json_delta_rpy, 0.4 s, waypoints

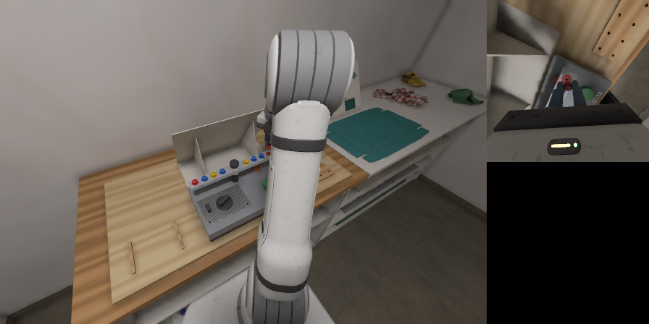R 469 -270 188, 1 0 -100, -86 -51 0, 17. Base. Camera -4 110 660, 64 -35 -69, -48 -88 0

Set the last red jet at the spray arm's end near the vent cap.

{"arm": {"position": {"x": 0.2, "y": 1.9, "z": -6.8}, "rotation": {"roll": -0.2, "pitch": -0.4, "yaw": 0.0}, "grip": 0.07}}
